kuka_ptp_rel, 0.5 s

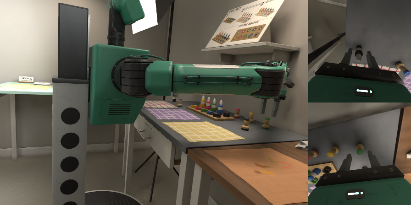R joints 94 30 -83 63 89 -99 38, 746 -252 881, -1 0 -100, -10 -100 0, 52. L joints 96 57 -91 79 92 -94 16, 656 462 854, 0 0 -100, -10 -100 0, 46. Torso joints 450. Base. Camera -150 -858 1040, 42 89 -17, 91 -42 8

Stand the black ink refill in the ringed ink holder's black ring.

L: PTP_REL {A1 -1.51, A2 0.27, A3 -0.06, A4 0.36, A5 -0.46, A6 1.41, A7 0.05}
L: GRIP(38.2)
